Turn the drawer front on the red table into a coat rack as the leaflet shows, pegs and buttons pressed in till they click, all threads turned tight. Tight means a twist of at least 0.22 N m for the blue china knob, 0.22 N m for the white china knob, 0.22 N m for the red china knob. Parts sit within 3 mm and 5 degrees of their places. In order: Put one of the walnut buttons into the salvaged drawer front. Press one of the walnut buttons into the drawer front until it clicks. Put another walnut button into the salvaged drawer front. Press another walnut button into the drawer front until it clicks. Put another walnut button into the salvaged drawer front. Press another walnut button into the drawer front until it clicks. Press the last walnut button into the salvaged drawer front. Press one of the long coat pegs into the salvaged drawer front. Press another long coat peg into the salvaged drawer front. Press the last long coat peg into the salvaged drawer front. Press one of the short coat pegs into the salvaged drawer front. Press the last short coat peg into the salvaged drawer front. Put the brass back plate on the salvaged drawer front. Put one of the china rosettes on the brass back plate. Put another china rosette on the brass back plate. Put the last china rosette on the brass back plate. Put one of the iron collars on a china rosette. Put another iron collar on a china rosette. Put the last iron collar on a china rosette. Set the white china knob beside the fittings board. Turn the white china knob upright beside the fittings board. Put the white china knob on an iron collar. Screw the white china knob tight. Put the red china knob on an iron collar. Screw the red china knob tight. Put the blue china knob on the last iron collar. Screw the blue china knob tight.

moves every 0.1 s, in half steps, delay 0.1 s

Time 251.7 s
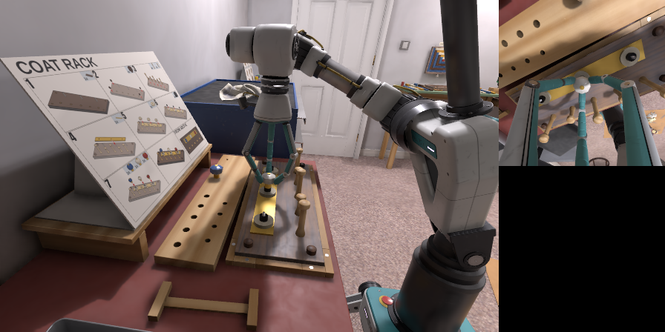C525 R512572393500600500590500543028t500480699i518510699m483510699e533501479

R502496499500502500500
R502496499
hold
hold
R502496499501516502500
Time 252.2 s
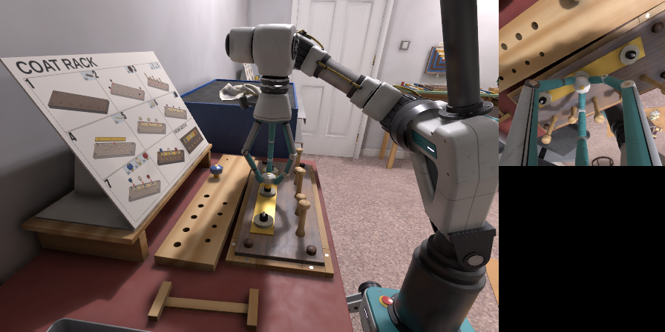C525 R512572393500600500591500542028t500480699i518510699m483510699e533501479

R502496499501534502500e504490500
R502496499500558500500
R502496499500572500500t500521493m527482488
R502496499500572500500e513478502
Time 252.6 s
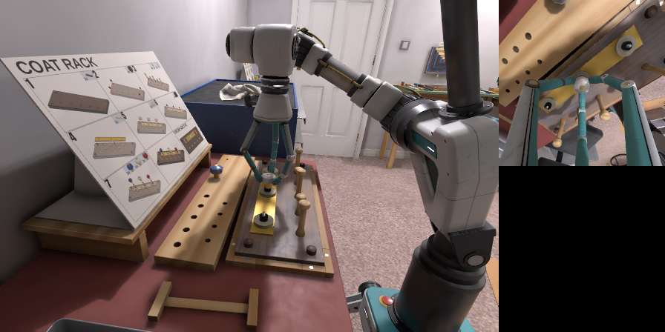C525 R512572393500600500599500514028t500480699i518510699m483511699e534498479

R502496499501562502500
R502496499501548502500
R502496499500536500500
hold
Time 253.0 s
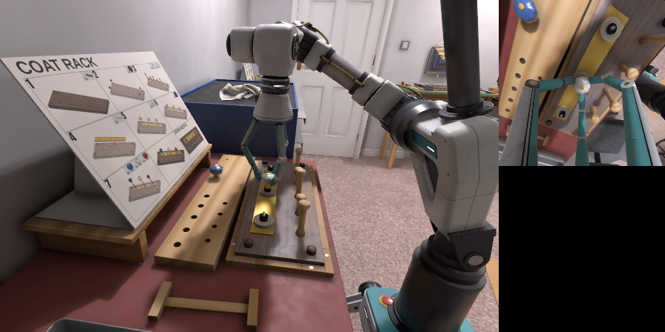C525 R512572393500600500599500484028t500480699i518510699m483511699e536495478

R502496499500510500500
hold
hold
Rm526481488
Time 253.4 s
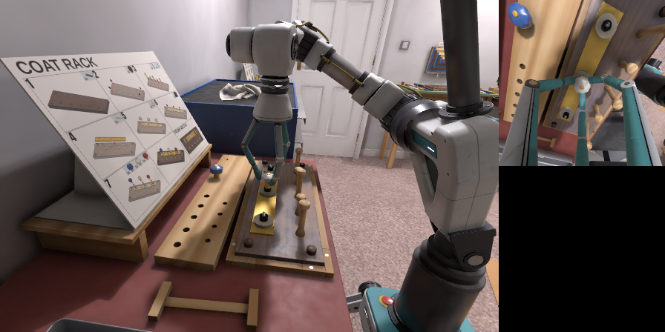C525 R512572393500600500597500477028t500480699i518510699m483511699e536495478

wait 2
R502496499500514500500
R502496499500532500500
R502496499501558502500
R502496499503574501500
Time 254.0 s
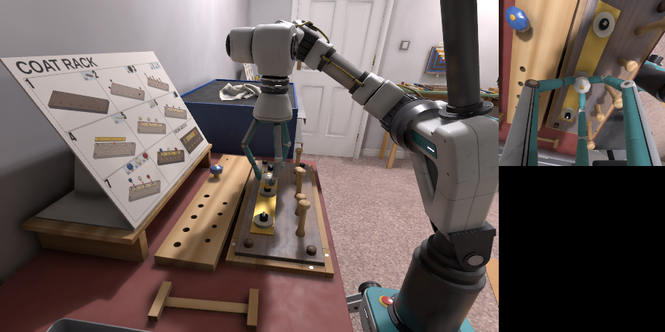C525 R512572393500600500595499470028t500480699i518510699m483511699e537494478

R502496499503572501500m526480487
R502496499500562500500
R503496501500548500500
R503496501500536500500i471487488m525479488e508488498
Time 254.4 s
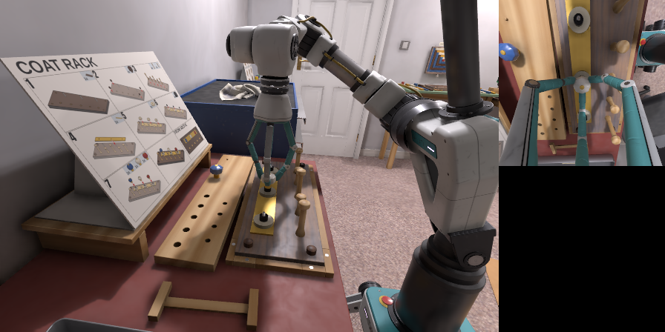C525 R511572393500600500572500431028t500479699i519509699m484511699e539490477

R503496501500522500500
hold
hold
hold
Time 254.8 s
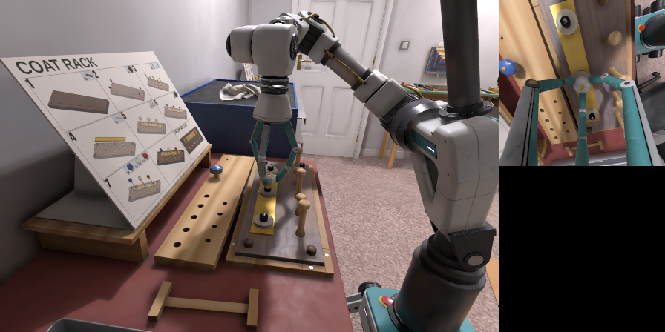C525 R511572393500600500563500422028t500480699i519509699m484511699e540489477

Ri470488488m524478487
hold
hold
R503496501501516502500
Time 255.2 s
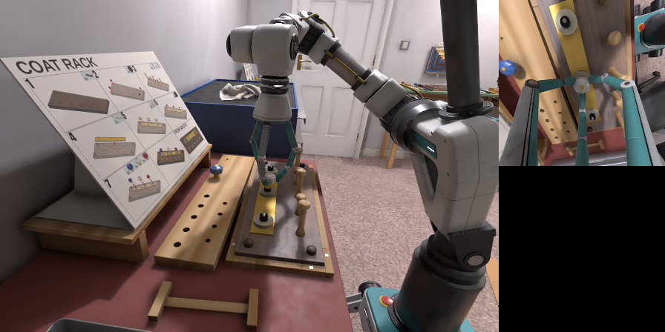C525 R511572393500600500563500422028t500480699i519510699m483511699e540489477

R503496501501534502500
R503496501502558499500i470488488m524477487
R502496499502574499500
R502496499500574500500
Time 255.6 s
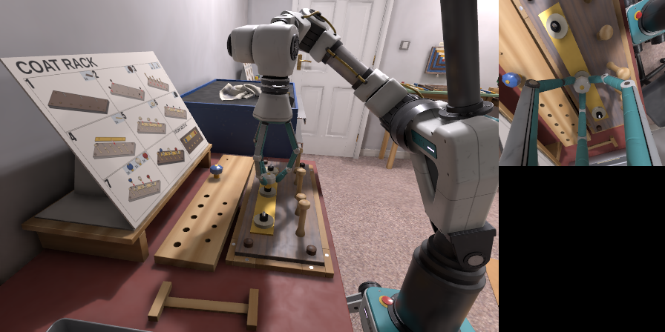C525 R511572393500600500538500408028t500480699i519510699m484511699e541486476

R502496499501564502500
R503496501500548500500i469490488m522476488
R503496498500536500500
R503496498500522500500i468491488m521474488
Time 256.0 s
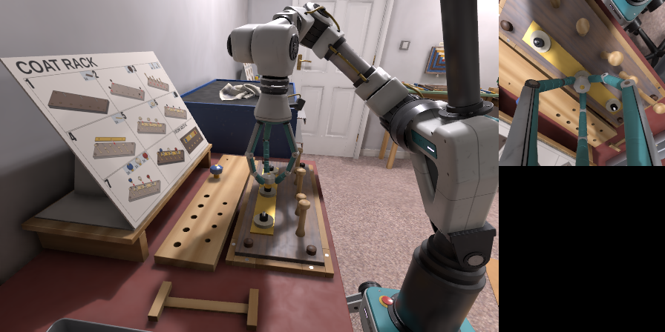C525 R511572393500600500507500400028t500479699i520509699m485512699e543484475

hold
Ri467492488
hold
Ri467493488m520473488
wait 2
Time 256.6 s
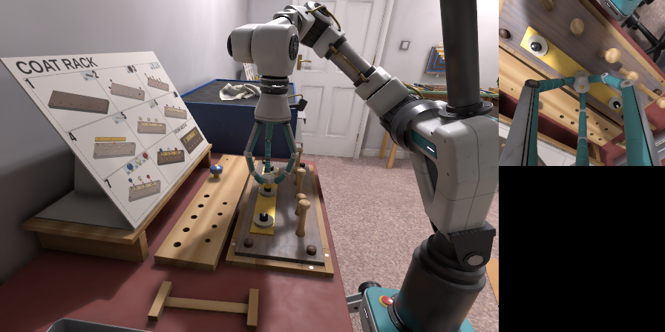C525 R511572393500600500503500400028t500479699i520509699m484511699e543483475

Rt500511497i483496495m512488495
Rt500501500i500499500m501500500
Rt500499500i501500500m499500500
Rt500498500i501501500m498500500
Rt500498500i501502500m498500500
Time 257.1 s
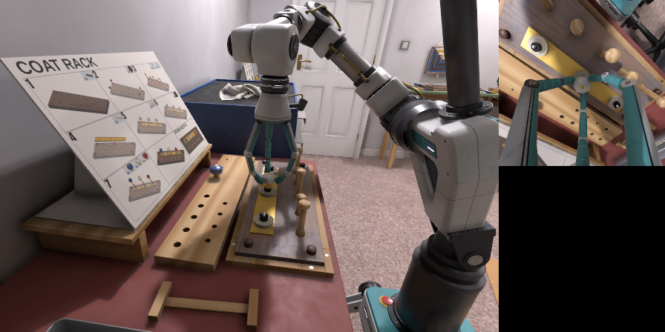C525 R511571393500600500502500400033t500477699i522509699m483514700e543483475

R502498499t500498500i502502500m498500500
Rt500497500m497501500
Rt500499500
Rt500499500i501501500m497501500
Rt500499500i500502500m497500500
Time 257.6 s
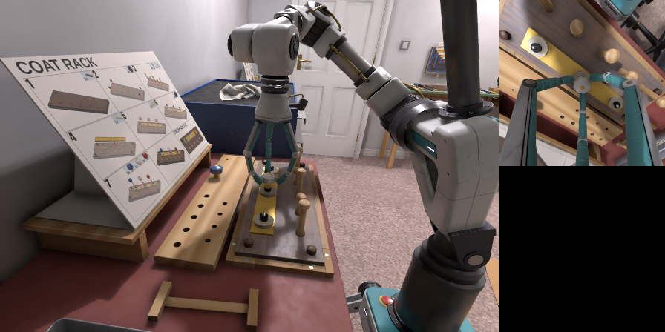C525 R512571393500600500502500400039t500474699i524511699m479515700e543483475

Rm498499500
hold
Ri500501500
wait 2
R501472497
R498450501500498500500t500497500i502501500m498501500e514486503
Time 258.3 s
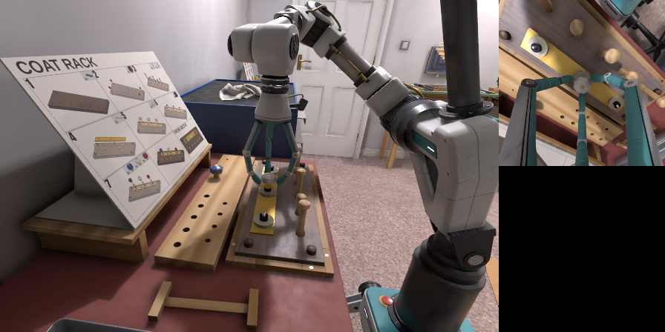C525 R511571393500600500502500400041t500473699i523513699m477514700e544483475

R486444523500486500500
R473456549500468500500t500498500
R458474570500446500500
R452484580500428500500
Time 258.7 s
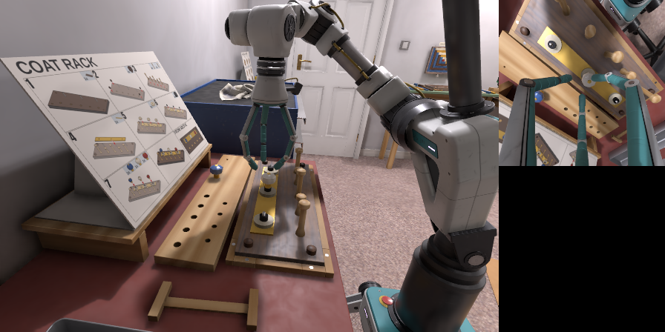C525 R507563400500600500519500402046t500470699i525514700m475515700e546483480

R451488581501416502500
R452492583503412501500
R451492581503412501500
R451492581503412501500e502540543
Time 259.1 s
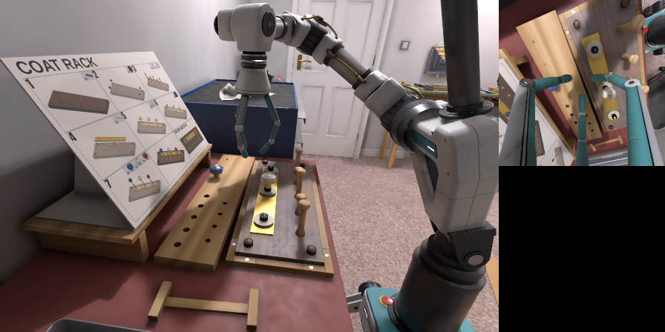C525 R498561415500600500566500425046t500470699i525514700m475515700e546492490

R452490580501412502500e505536539
R452490580500412500500e506534536
R451490581500412500500
R451490581503412501500
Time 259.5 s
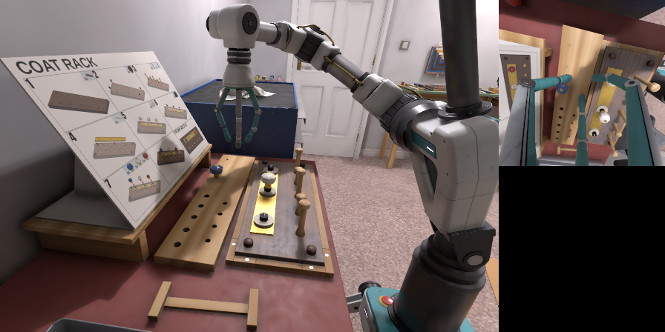C525 R488560430500600499595499469046t500470699i525514700m475515700e547498497

R451492581501412502500
R452490580501412502500
R452492580501412502500
R452492580501410502500
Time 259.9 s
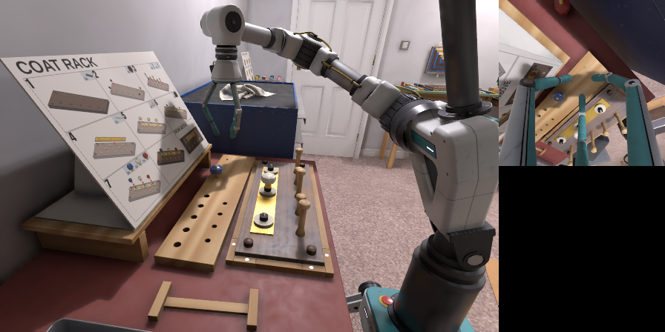C525 R479559445500600499597500523046t500470699i525514700m475515700e547503501

R450492579501410502500e494516506
R447490579501412502500
R441490573501412502500
R437492566503412501500
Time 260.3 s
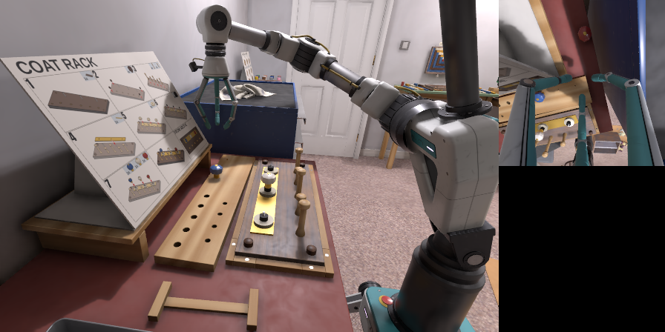C525 R469557459500600499571501570046t500470699i525514700m475515700e545506501

R427494553503410501500
R419496540501414502500
R418504523501426502500
R426516512501444502500
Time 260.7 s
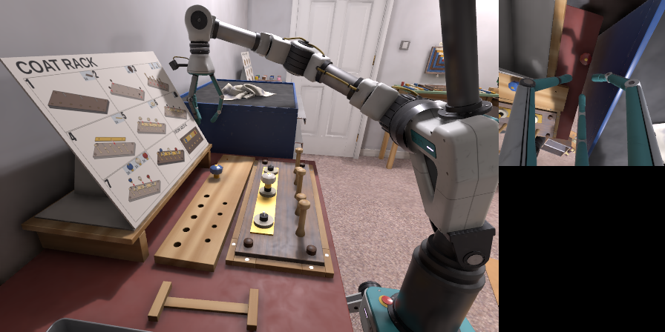C525 R455557467501600499527501596046t500470699i525514700m475515700e538508493

R452538506502466503500
R478558502
R497570499
R502566499
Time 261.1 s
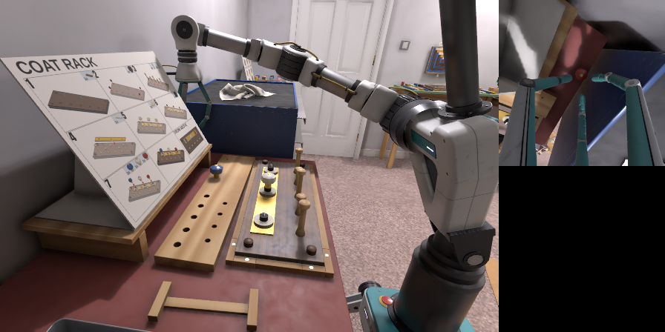C525 R448567468500600500512500599046t500470699i525514700m475515700e534513490

R502548496
R503528498
R503512498
hold
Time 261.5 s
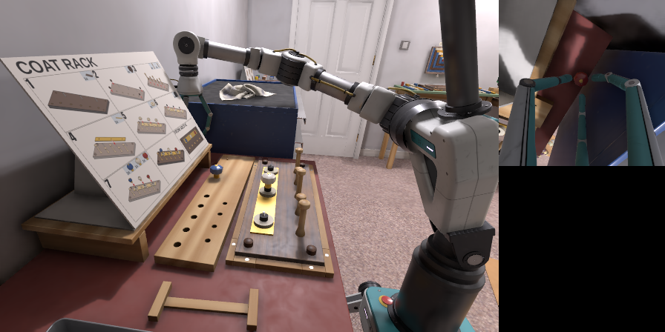C525 R448574468500600500512500599046t500470699i525514700m475515700e534516492

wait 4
R502496496
hold
hold
R505504497500498500500
R507512496
R507522496
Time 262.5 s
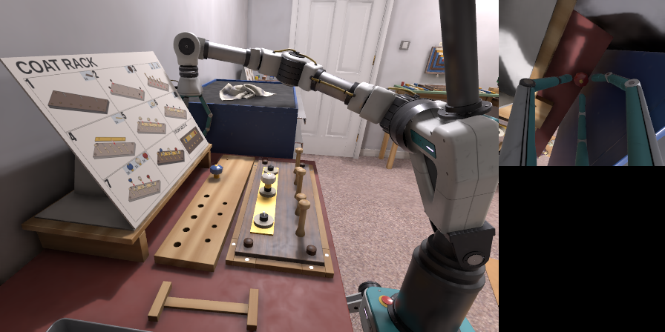C525 R449574468500600500512500599046t500470699i525514700m475515700e534516493

R505524497
R503526498
R502524499
R502518499
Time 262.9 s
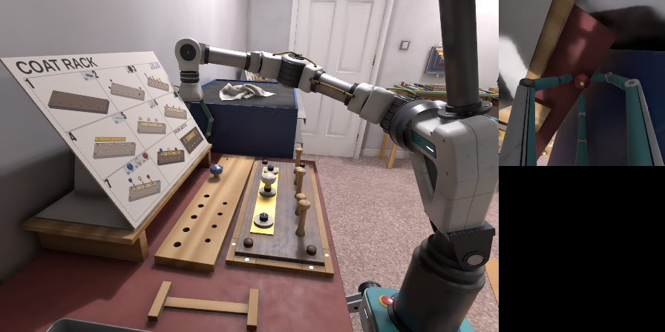C525 R449579468500600500512500599046t500470699i525514700m475515700e535519494

R502510499
R503504498
hold
hold
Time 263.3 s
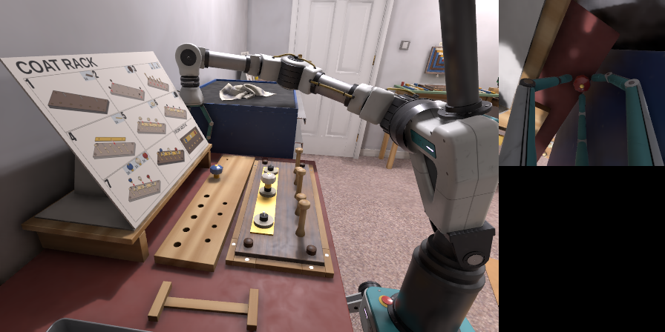C525 R449582468500600500512500599046t500470699i525514700m475515700e535520495

Rt500502500i497499500m503498500
Rt500505500i496498500m505497500
Ri496498500
Rt500505500i496497500m505497500
Rt500505500i496497500m505497500
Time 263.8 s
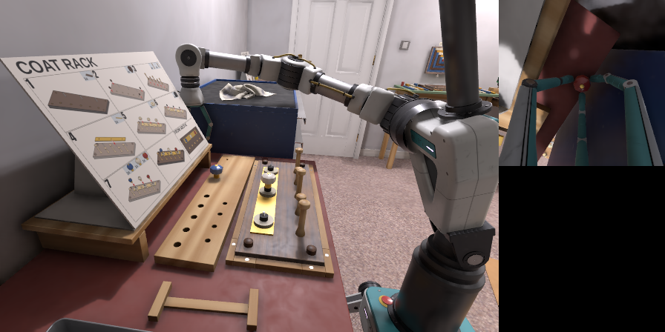C525 R449582468500600500512500599037t500475699i522513699m479513700e535520495

Ri496497500m505497500
Rt500499500i500500499m505497500
Rt500503499i496498498m503498498
Rt500508498i490494497m508495497
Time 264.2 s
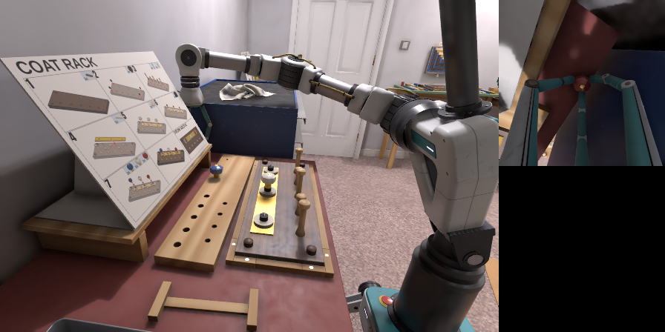C525 R449582468500600500512500599032t500476700i521512700m484510700e535520495

Rt500508498i491495498m506496497
Rm507496498
hold
Rt500506499
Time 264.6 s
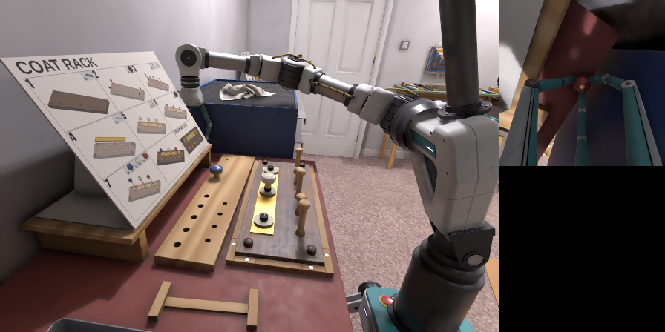C525 R449582468500600500512500599030t500478699i520512699m484510699e535520495

Ri492494498
hold
hold
R501488497
R505474497
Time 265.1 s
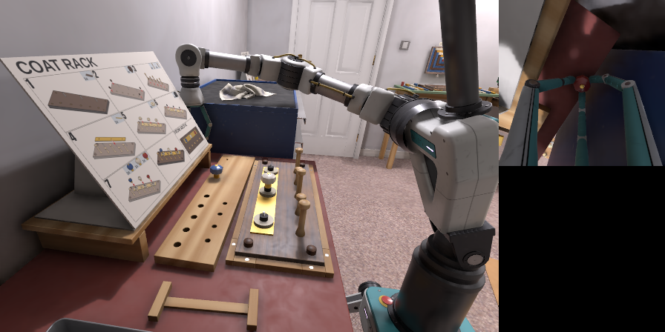C525 R449582468500600500512500599030t500478700i520511700m484510699e535519495

R515446493e500478493
R533424489500498500500e513464502
R569420482500490500500
R603436473500478500500
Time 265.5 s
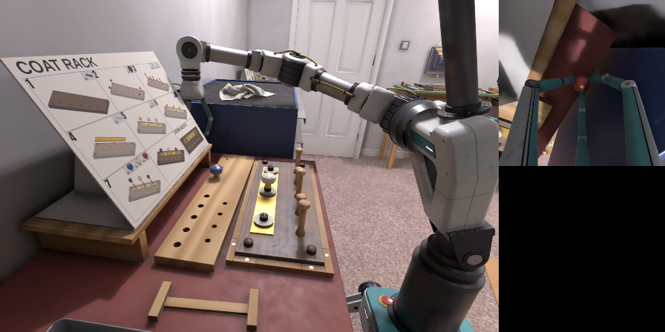C525 R452572467500600500511500599030t500478700i520511700m484510699e538513496

R629460467500464500500
R638480461499454498500t500507498i491494497m508495497
R639490451501448497500t500508498i490493497m509494497e558504558
R634494440501444497500t500509497i489493496m510494496e550500545
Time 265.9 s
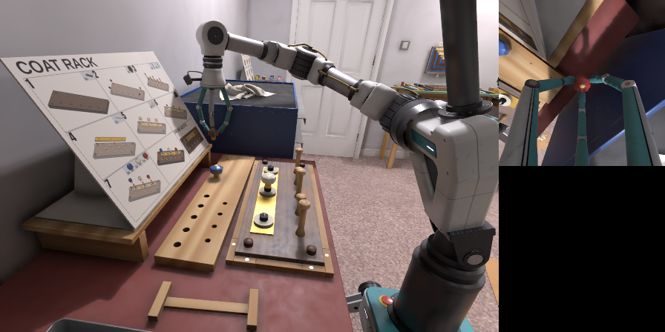C525 R474566461499600500489500599030t500478699i520511700m484510699e550512509

R624494423501442497500
R616494409498442497500m510494497
R603494396498444497500t500508498
R594494385499444498500
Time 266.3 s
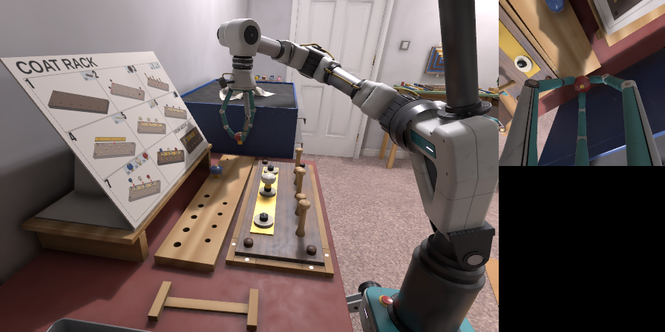C525 R496565448499600500455499589029t500478699i519511699m484510699e554511512

R585494381501444497500e469486467
R579494387501444497500e465484461
R562498409499454498500e470488466
R545502435499464498500
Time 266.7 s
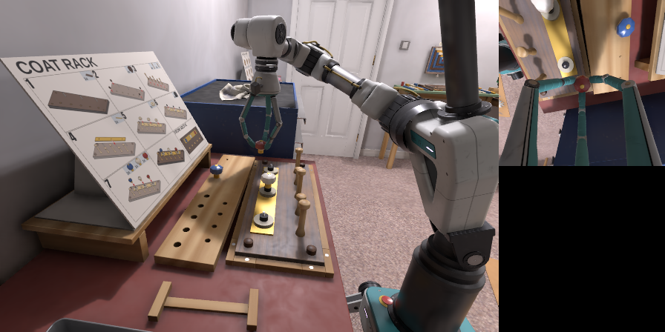C525 R511564429500600501428499569029t500478699i519511699m484510699e549507506

R526508466499480498500t500505499i493494498m507496498
R510510485499490498500
R504506495
Rt500506498
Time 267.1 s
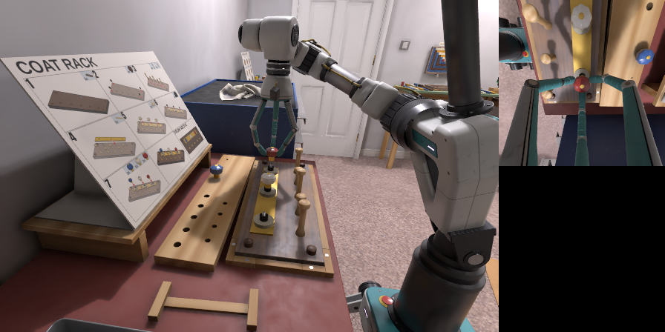C525 R515566423500600500420500559030t500478699i520511700m484510699e547508504

hold
hold
hold
R502502499
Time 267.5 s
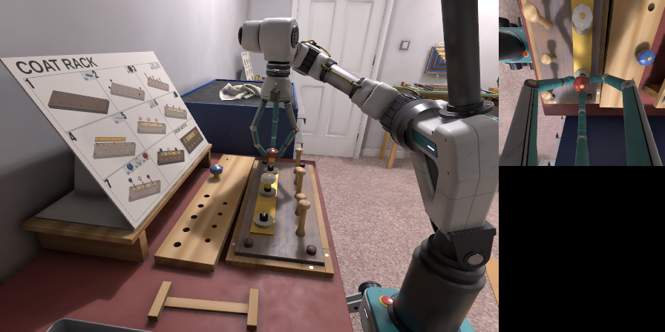C525 R515566423500600500420500559030t500478699i520511700m484510699e547508504

R501508502
R501512502
R503514501
R502512499
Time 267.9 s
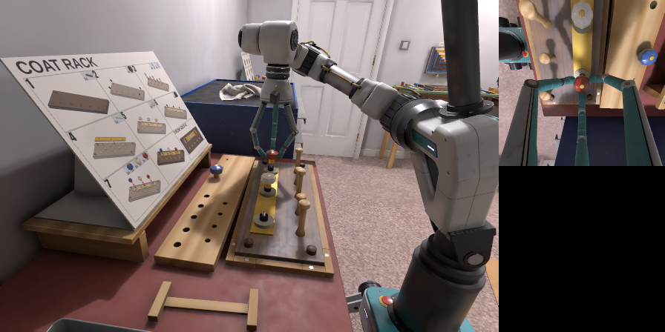C525 R515568423500600500420500559030t500478699i520511700m484510699e547509504

R502508499
R501504497
hold
hold
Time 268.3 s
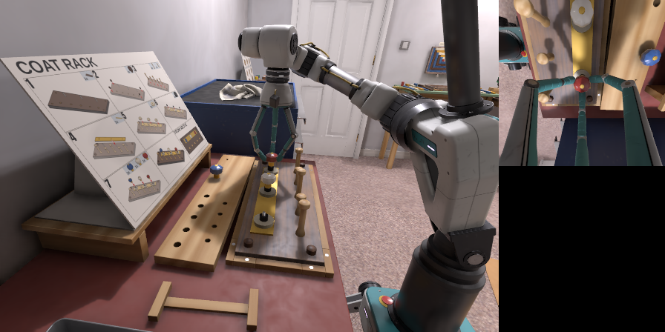C525 R515570423500600500420500559030t500478699i520511700m484510699e547510505

hold
R502498496500502500500t500510498i487492496m511492496
R501500495500510500500t500512497i483490494m515490495
R501502495500546500500t500513497
R501500495500586500500m515490494e509488504
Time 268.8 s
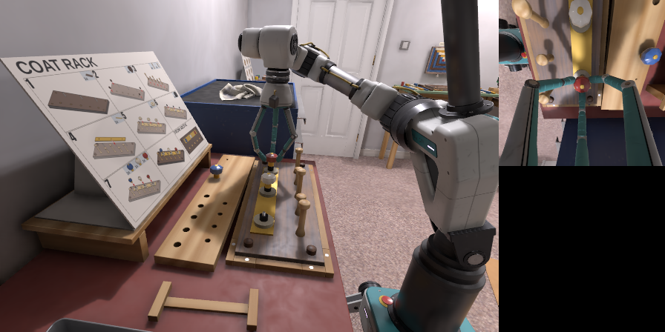C525 R515570423500600500422500563029t500479699i519511699m484510699e547510505

R500500496500614500500t500514496i482488493m518488493
R500500496500624500500t500515495i480486492m520487492e513478502
R500500496500626500500t500517494i478485491m522486490
R501500497500626500500e518474503
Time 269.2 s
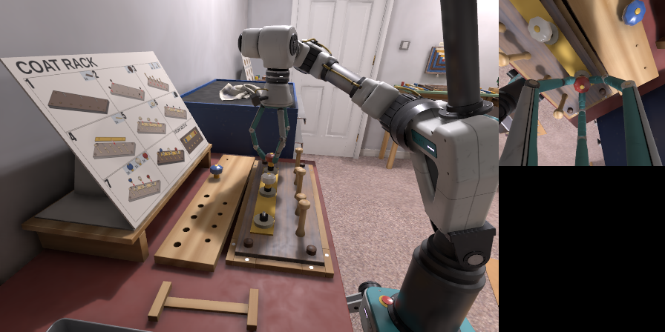C525 R515570423501600500478500598028t500479699i519511699m484510699e548506504

R501500497501626502500
R499500498501626502500t500517495m522486491
R499500498500626500500e515476498
R499500498500626500500
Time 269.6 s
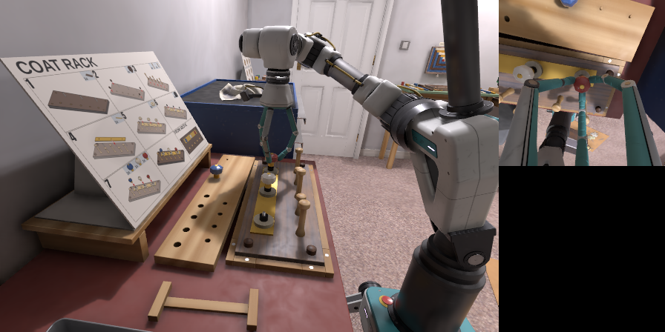C525 R515570423500600500552500585028t500479699i519511699m484510699e551501504

R499500498500626500500
R500500500501626502500e519472496
R500500500500626500500
R500500500500626500500
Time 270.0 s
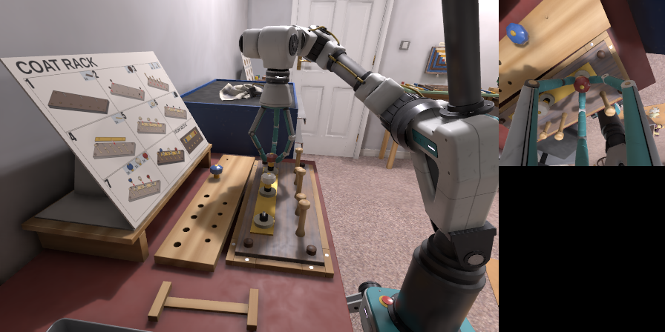C525 R515571422500600500597500524028t500479699i519511699m484510699e553496503

R501500502500626500500e505496501
R503500501502626499500
R503500501502626499500i477487491e498506504
R503500501502626499500
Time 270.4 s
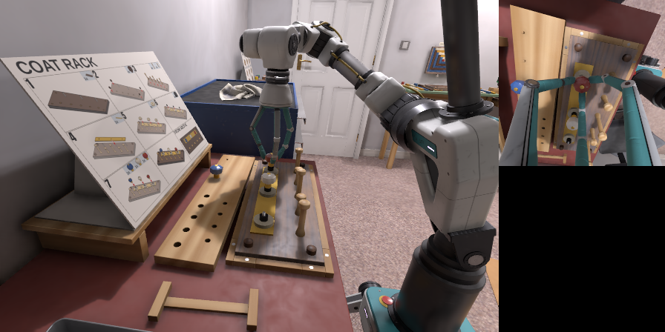C525 R515571422500600500581500441028t500479699i519511699m484510699e555492502

R503500501500624500500e496512505
R503500501500618500500
R504500500500582500500
R504498500502542499500
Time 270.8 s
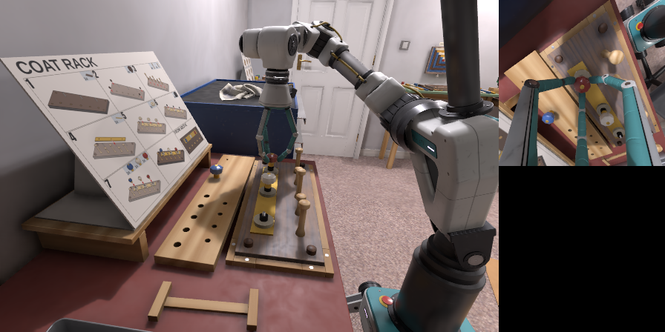C525 R515571423500600499524500403028t500479698i518511699m484510699e556492502

hold
hold
hold
R504500500500496500500t500513497i483489494m517490494
Rt500504499i494496498m506496498
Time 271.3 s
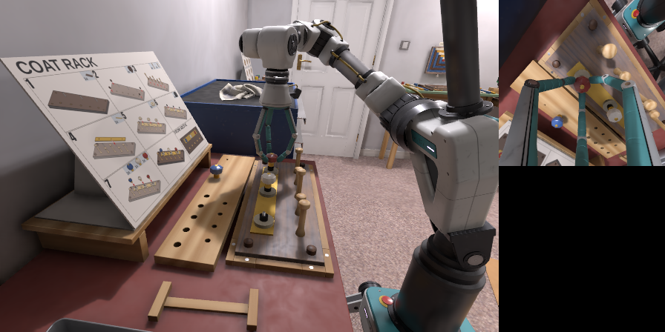C525 R515571423500600500518500402028t500479699i518511699m484510699e556492502

R504498500500494500500t500499500i501500500m499500500
R504496500500486500500t500499500i501500500m499501500
R503496498500450500500t500498500i502500500m499501500
R503496498500410500500t500498500i502501500m499501500
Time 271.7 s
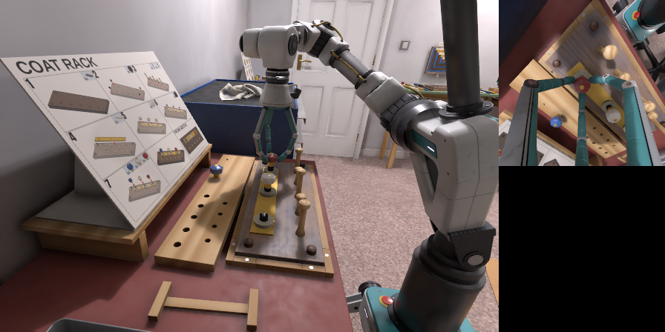C525 R515570423500600500525500403032t500478699i520512699m481511700e555493502

R503498498500382500500t500497500i503502500m499501500
R501498497500372500500i502501500
R501498497500370500500t500499500e483536510
R501498497501368502500m499501500
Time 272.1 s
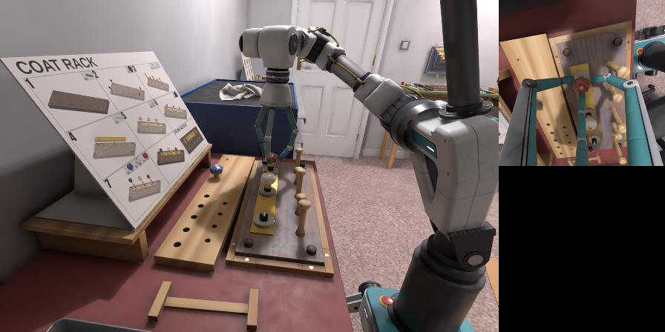C525 R515570423500600499581499442038t500474699i522514699m479512700e552499504

R502498496501368502500m498502500
R503498498501370502500t500499500i501500500m497501500e487530506
R502498499500370500500
R502496499500370500500
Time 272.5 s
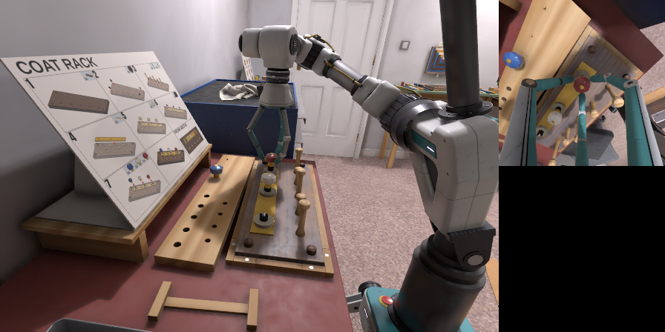C525 R515570423500600500598500519040t500474699i523513699m477513700e549504504

R501498497500368500500t500499501e487532506
R501498497501370502500
R502498496501370502500
R503498498500370500500e489532504
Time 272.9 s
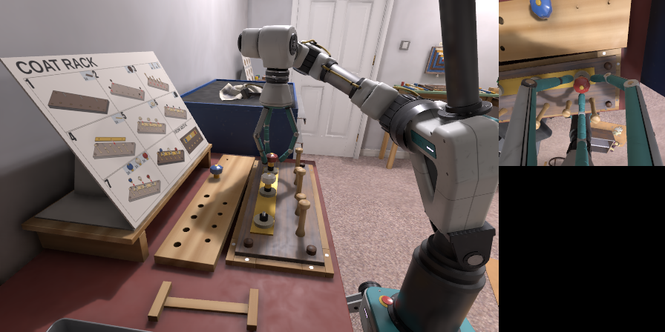C525 R515570423500600500554500584042t500473700i523513699m476513700e547509505

R501500497500368500500
R502498499500368500500
R501498497500368500500e489528502
R501498497500370500500
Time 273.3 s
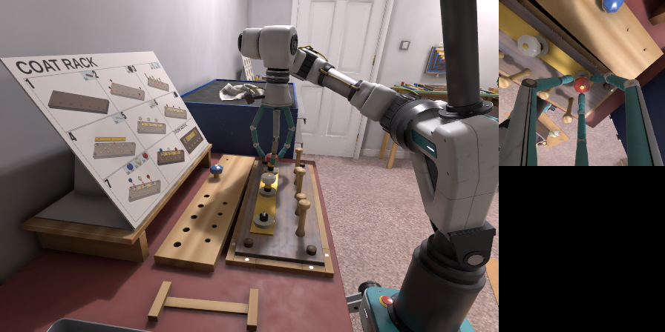C525 R515570423500600500476500597042t500473700i523513699m476513700e544514505

R501496497500370500500
R503498498500370500500e491526501
R502498499500370500500
R503498498501370502500
